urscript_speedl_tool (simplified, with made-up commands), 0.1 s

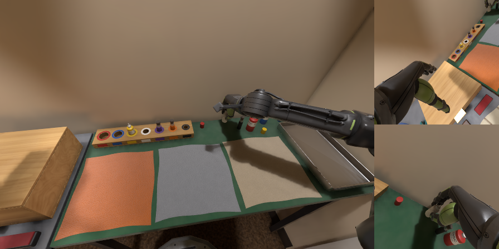R 167 419 482, -3 97 25, -7 -25 96, 15, tips 15 30 124, 24 60 126, 6 60 125, -10 40 61, -21 40 54. L -486 181 151, 0 100 -1, -21 -1 -98, 96, tips 15 12 123, 21 -106 124, 4 -106 125, -13 -107 122, -28 -104 102. Base. Head -8 45. Camera 494, 0 71 71, 100 0 0

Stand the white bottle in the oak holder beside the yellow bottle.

right: speedl(in_tool([0.002, 0.015, -0.166, 0.00, 0.00, 0.00]), a=5)
right: rq_move(253)
right: set_thumb([0.000, 0.000, 0.000])
right: set_index([0.000, 0.000, 0.000])
right: set_middle([0.000, 0.000, 0.000])
right: set_ring([0.000, 0.009, -0.013])
right: set_little([-0.003, 0.008, -0.010])
left: speedl(in_tool([0.000, 0.000, 0.000, 0.00, 0.00, 0.00]), a=5)
left: rq_move(0)
left: set_thumb([0.000, 0.000, 0.000])
left: set_index([0.000, 0.000, 0.000])
left: set_middle([0.000, 0.000, 0.000])
left: set_ring([0.000, 0.000, 0.000])
left: set_little([0.000, 0.000, 0.000])
set_base([0.000, 0.000, 0.00])
set_head([0.00, 0.00])
